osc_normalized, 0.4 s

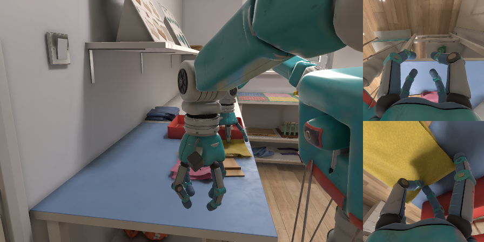R 339 -385 31, -8 1 -100, 7 -100 -1, 0, tips 0 -8 120, 76 0 122, 0 5 118, -75 0 122. L 424 225 120, -1 1 -100, 74 67 0, 43, tips 0 29 123, 28 0 123, 0 -28 123, -28 0 123. Base. Camera 405 646 371, 12 -96 -24, -99 -13 0

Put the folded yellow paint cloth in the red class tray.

[0.004, -0.004, 0.071, 0.000, 0.000, 0.000, 1.00, 0.000, 0.000, 0.000, 0.000, 0.000, 0.000, 0.000, 0.000, 0.000, 0.000, 0.000, 0.000, 0.000, 0.000, 0.000, 0.000, 0.000, 0.000, 0.30, 0.000, 0.000, 0.000, 0.000, 0.000, 0.000, 0.000, 0.000, 0.000, 0.000, 0.000, 0.000, 0.000, 0.000, 0.000]
